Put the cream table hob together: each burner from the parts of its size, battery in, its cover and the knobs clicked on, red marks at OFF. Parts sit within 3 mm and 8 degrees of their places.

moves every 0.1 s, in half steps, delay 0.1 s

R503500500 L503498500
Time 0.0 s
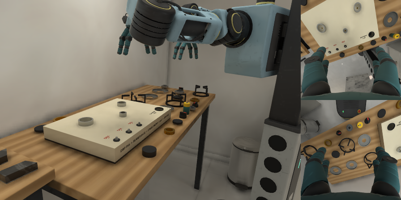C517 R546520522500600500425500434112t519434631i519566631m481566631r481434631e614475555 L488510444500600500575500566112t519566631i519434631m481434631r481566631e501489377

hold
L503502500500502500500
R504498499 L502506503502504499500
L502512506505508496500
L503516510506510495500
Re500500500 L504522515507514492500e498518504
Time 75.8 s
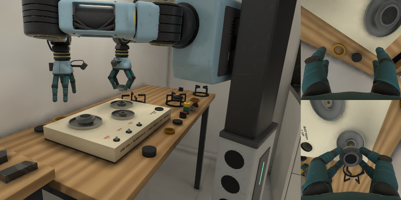C517 R468553483500600500404500528038t519473630i519527630m481527631r481473631e537495516 L416555446500600500511500401112t518566632i519434631m481434632r481566631e440490373

Ri502474491m502472490r502527490
Ri502474491m502472490r502527490
Ri502474491m502472490r502527490
Ri502474491m502472490r502527490
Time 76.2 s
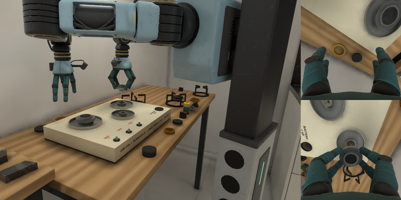C517 R468553483500600500404500528038t519473630i519527630m481527631r481473631e537495516 L416555446500600500511500401112t518566632i519434631m481434632r481566631e440490373

R503504500i502474491m502472490r502527490 L501502504t500490500i500509500m500510500r500491500
R503520500i502474491m502472489r502527490 L491510515t500488500i500512500m500512500r500488500
R503534500i502474491m502472489r502527490 L478524530i500511500m500510499r500489500
R503540500i502474491m502472490r502527490 L461540548t500491499i500510499m500509499r500489499
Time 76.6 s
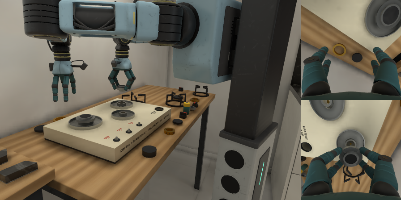C517 R468555483500600500404500528038t519473630i519527630m481527631r481473631e537496516 L415556447500600500511500401097t518556632i519443632m481443632r481557632e439490376

R501536502i502474491m502472490r502527490 L451556561t500498500i500501500m500500499r500499500
R501524502i502474491m502472489r502527490 L449568565501498502500t500494500i500510501m500510501r500489501
Ri502474491m502472489r502527490 L457568556t500497500i500504500m500504500r500496500
Ri502474491m502472489r502527490 L473560536t500497499i500503499
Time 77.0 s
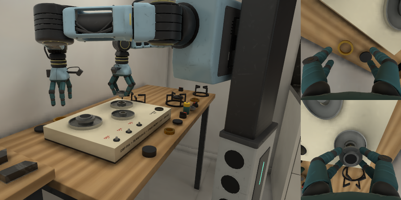C517 R468561483500600500404500528038t519473630i519527630m481527631r481473631e537499516 L407566457501600500511499401082t519550632i519452632m481450632r481548632e439496391

Ri502474491m502472490r502527490 L488544520t500497500i500504500m500505500r500495500
Ri502474491m502472489r502527490 L496526508t500488500i500518499m500519499r500482499
Ri502474491m502472489r502527490 Lt500499500i500499500m500500499r500501500
Ri502474491m502472489r502527490 Lt500503499m500495499
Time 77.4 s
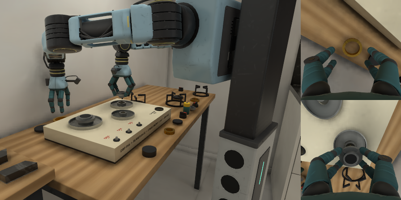C517 R468561483500600500404500528038t519473630i519527630m481527631r481473631e537499516 L404574461500600500512500401064t519542632i519462632m481461632r481538632e441499396

Ri502474491m502472489r502527490
Ri502474491m502472489r502527490 Lt500503500
Ri502474491m502472489r502527490
R504498499i502474491m502472490r502527490
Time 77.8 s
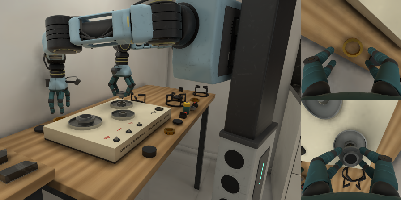C517 R468561483500600500404500528038t519473630i519527630m481527631r481473631e537499516 L404574461500600500512500401078t519548631i519453631m481453631r481546632e440499396

Ri502474491m502472490r502527490
Ri502474491m502472489r502527490
Ri502474491m502472489r502527490
Ri502474491m502472490r502527490
R503498500i502474491m502472490r502527490
Ri502474491m502472490r502527490
Ri502474491m502472489r502527490
R504498502i502474491m502472489r502527490 L504496499
Ri502474491m502472490r502527490
Ri502474491m502472490r502527490
R503498500i502474491m502472490r502527490
Ri502474491m502472490r502527490
Ri502474491m502472490r502527490 L503498500
Ri502474491m502472490r502527490 Lt500497500i500502500m500504501r500498500
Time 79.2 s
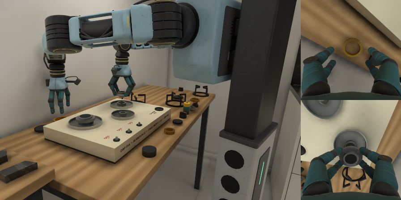C517 R468561483500600500404500528038t519473630i519527630m481527631r481473631e537499516 L404574461500600500512500401078t519547631i519453631m481453631r481546632e440499396

R502510493i502474491m502472490r502527490 L505508496t500495500i500504500r500496500
R500526487i502474491m502472490r502527490 L505522494m500504500
R500534487i502474491m502472490r502527490 L505542491t500499500i500501500m500502500r500499500
R501534492i502474491m502472490r502527490 L505558491t500493500i500511500m500512500r500490500e505522514
R504530495i502474491m502472490r502527490 L505558494t500498500i500502500m500503500r500498500
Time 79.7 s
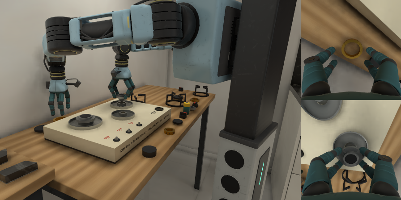C517 R467565481500600500404500528038t519473630i519527630m481527631r481473631e536501514 L404578460500600500512500401071t519543631i519456631m481458631r481543632e441502396

R504528499i503474491m502472490r502527490 L505546496t500501500m500498500r500501500
R503518500i503474491m502472490r503527490 L504528499t500503500
R503508500i503474491m503472490r503527490
Ri503474491m503472490r503527490
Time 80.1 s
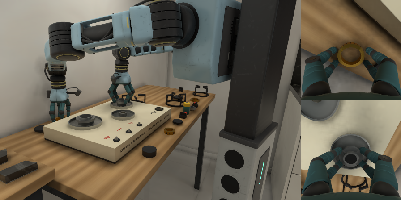C517 R467570481500600500404500528038t519473630i519527630m481527631r481473631e536503514 L404586460500600500512500401067t519542631i519459632m481459631r481542632e442504398

Ri503474491m503472490r503527490
Ri503474491m503472490r503527490
Ri503474491m503472490r503527490
Rt499510498i502484496m502482495r502517495 Lt500491500i500509500m500509500r500492500
Rt500502500i500497500m500497500r500503500 Lt500488500i500511500m500511500r500489500
Rt500498500i500502500m500502500r500498500 Lt500488500i500511500m500511500r500489500
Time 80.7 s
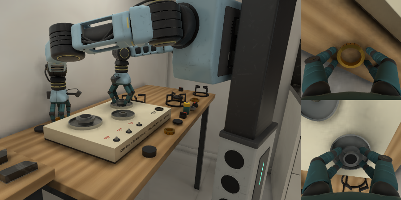C517 R468570481500600500404500528039t519473630i519527631m481528631r481473631e536503514 L404586460500600500512500401059t519538631i519462632m481461632r481539632e442504398

Rt500497500i500503500m500503500r500496500 Lt500499499i500503499m500503499r500498499
Rt500493500i500507500m500507500r500492500 Lt500492498i500516497m500515497r500487497
Rt500487500i500513500m500512500r500487500 Lt500484496i500527493m500526493r500475494
Rt500490500i500510500m500510500r500490500 Lt500481495i500530491m500529492r500471492
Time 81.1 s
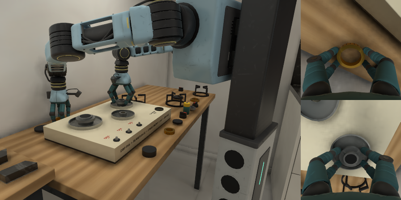C517 R467570481500600500404500528050t519467631i519533631m481533631r481467631e536503514 L404587460500600500512500401053t519534631i519465631m481465631r481535631e442504398

Rt500495500i500506500m500505500r500495500 Li500529492
Lt500482496
hold
hold
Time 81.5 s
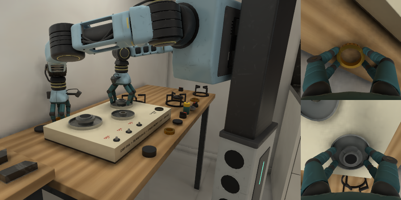C517 R468570481500600500404500528065t519459631i519540631m481540631r481460631e536503514 L404587460500600500512500401051t519533630i519466631m481466631r481534631e442504398

hold
R503490500
R504472499
R511456504
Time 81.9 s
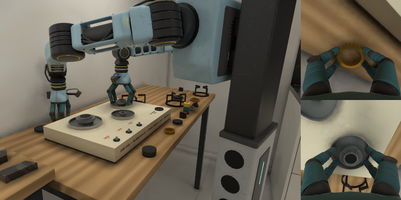C517 R468568481500600500404500528065t519459631i519540631m481540631r481460631e536503514 L404587460500600500512500401051t520533630i519466631m481466631r481534631e442504398

R521448514e516472523
R539452528500498500500e533472540 L504490499
R565468548e553482555 L504470499
R587484564e578492568 L509444495
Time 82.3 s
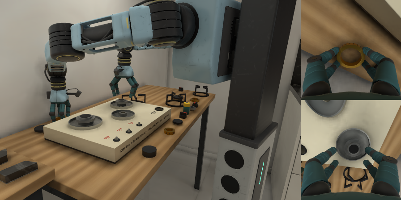C517 R473561485500600500404500528065t519459631i519540631m481540631r481460631e541498520 L404585460500600500511500401051t520533630i519466631m481466631r481534631e441504397

R602496573e596496572 L517412487
R608502578e605494568 L534396471
R611504578 L553400451
R610506580 L571416432
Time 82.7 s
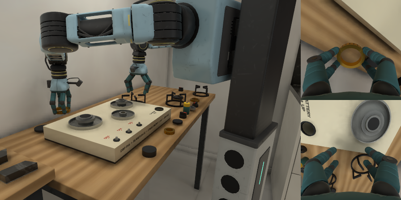C517 R490560498499600500404499528065t519459631i519540631m481540631r481460631e559497533 L409570456499600500511501401051t520533630i519466631m481466631r481534631e439496387

R610508580 L584434419499500498500
R610510580 L594448412
R610510580 L597460410e520482396
R610510580 L599470408e527486398
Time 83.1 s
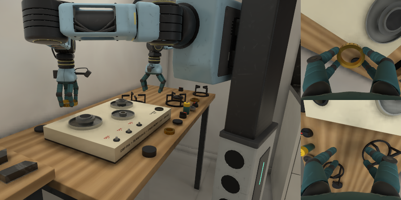C517 R509562512499600500404499528065t519459631i519540631m481540631r481460631e581497539 L424560441499600501511501401051t520533630i519466631m481466631r481534631e441492367

R610510580 L599476408
R610510580 L589486416
R610508580 L570500433
R610508580 L549508455
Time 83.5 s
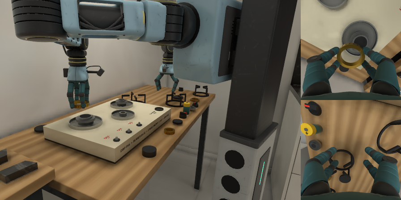C517 R528563526499600499404499528065t519459631i519540631m481540631r481460631e603496538 L439557427499600501511501401051t520533630i519466631m481466631r481534631e447491351

R608508581 L527510476
R608510581
R610510580 Lt499483497i501529492m501528493r501473493
R610508580 L502498499i501529492m501528493r501473493
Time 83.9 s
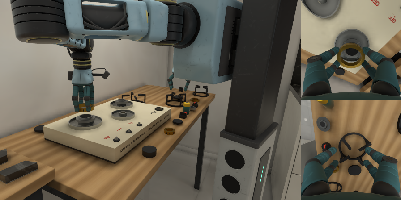C517 R546565540499600499404500528065t519459631i519540631m481540631r481460631e621494531 L442559424500600500511500401051t519533630i519466631m481466631r481534631e449491349

R608508578 Li501529492m501528493r501472493
R604512576 Li501529492m501528493r501472493
R599524572 Li501529492m501528493r501472493
R586534562502498499500 Li501529492m501528493r501472493
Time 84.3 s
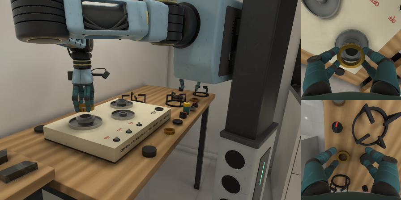C517 R564567553499600499404500528065t519459631i519540631m481540631r481460631e632492524 L442559424500600500511500401051t519533630i519466631m481466631r481534631e449491349

R561540543 Li501529492m501528492r501472493
R537538525 Li501529492m501528492r501472493
R517524509 Li502529492m502528492r502472493
R507510502 Li502529492m502528492r502472493
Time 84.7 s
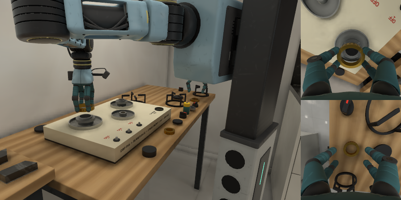C517 R572574560500600499404500527065t519459631i519540631m481540631r481460631e633491522 L442559424500600500511500401051t519533630i519466631m481466631r481534631e449491349

Li502529492m502528492r502472493
Li502529492m502528492r502472493
Li502529492m502528492r502472493
Li502529492m502528492r502472493
Li502529492m502528492r502472493
Li502529492m502528492r502472493
Li502529492m502528492r502472493
Li502529492m502528492r502472493
Li502529492m502528492r502472493
L500500497i502529492m502528492r502472493
R500500497 Li502529492m502528492r502472493
L499500496i502529492m502528492r502472493
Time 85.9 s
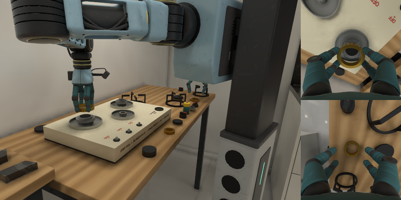C517 R572574560500600500404500527065t519459631i519540631m481540631r481460631e633491522 L442559424500600500511500401051t519533630i519466631m481466631r481534631e449491349

Li502529492m502528492r502472493
Li502529492m502528492r502472493
Li502529492m502528492r502472493
Li502529492m502528492r502472493
Li502529492m502528492r502472493
L504508499i502529492m502528492r502472493
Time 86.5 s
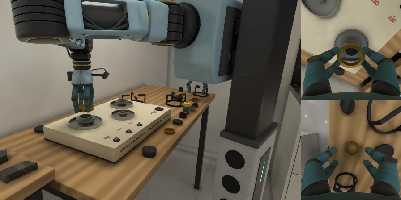C517 R572574559500600500404500527065t519459631i519540631m481540631r481460631e633492522 L442559424500600500511500401051t519533630i519466631m481466631r481534631e449492349

L506520498i502529492m502528492r502472493
L508528497i502529492m502528492r502472493
L506528498i502529492m502528492r502472493
L503526498i502529492m502528492r502472493
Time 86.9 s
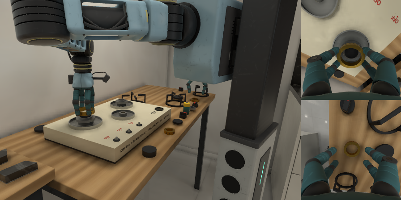C517 R572574559500600500404500527065t519459631i519540631m481540631r481460631e633492522 L442563424500600500512500401051t519533630i519466631m481466631r481534631e449492349

L502520499i502529492m503528492r503472493
L502512499i503529492m503528492r503472493
L502506499i503529492m503528492r503472493
Li503529492m503528492r503472493
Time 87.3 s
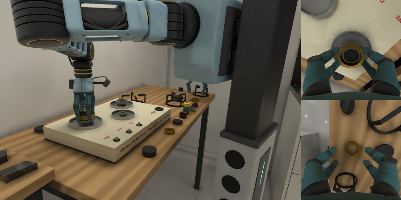C517 R572574559500600500404500527065t519459631i519540631m481540631r481460631e633492522 L443566424500600500511500401051t519533630i519466631m481466631r481534631e448493350

Li503529492m503528492r503472493
Li503529492m503528492r503472493
Li503529492m503528492r503472493
R499504498t500502500i500498500m500498500r500502500 Lt499489498i502518496m502517496r502483497
R497514500t500508500i500488499m500489499r500511499 Lt500498500i500503500m500503500r500497500
R497530502t500502500i500497500m500498500r500502500 Lt500502500i500498500m500498500r500502500
